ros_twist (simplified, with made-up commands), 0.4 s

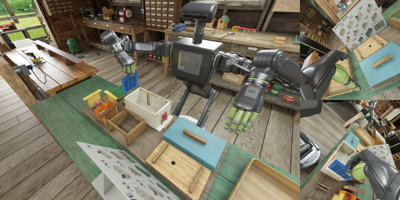R 454 -198 261, 1 -2 -100, -2 100 -2, 0, tips 15 38 124, 24 55 125, 6 53 125, -10 41 60, -21 40 55. L 451 365 251, 0 0 -100, -100 1 0, 96, tips 15 12 123, 21 -106 124, 4 -106 125, -13 -107 122, -28 -104 102. Base. Camera 917 359 646, -58 -51 -63, -64 77 -4

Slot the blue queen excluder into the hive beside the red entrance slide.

right_twist: {linear: {x: 0.000, y: 0.271, z: 0.028}, angular: {x: 0.04, y: 0.00, z: 0.08}}
right_gripper: {position: 0.000}
right_thumb: {thumb_x: 0.000, thumb_y: 0.000, thumb_z: 0.000}
right_index: {index_x: 0.000, index_y: 0.000, index_z: 0.000}
right_middle: {middle_x: 0.000, middle_y: 0.003, middle_z: 0.000}
right_ring: {ring_x: 0.000, ring_y: 0.000, ring_z: 0.000}
right_little: {little_x: -0.001, little_y: -0.003, little_z: 0.002}
left_twist: {linear: {x: 0.001, y: 0.002, z: 0.000}, angular: {x: 0.00, y: 0.01, z: 0.00}}
left_gripper: {position: 0.096}
left_thumb: {thumb_x: 0.000, thumb_y: 0.000, thumb_z: 0.000}
left_index: {index_x: 0.000, index_y: 0.000, index_z: 0.000}
left_middle: {middle_x: 0.000, middle_y: 0.000, middle_z: 0.000}
left_ring: {ring_x: 0.000, ring_y: 0.000, ring_z: 0.000}
left_little: {little_x: 0.000, little_y: 0.000, little_z: 0.000}
cmd_vel: {linear: {x: 0.000, y: 0.000}, angular: {z: 0.000}}
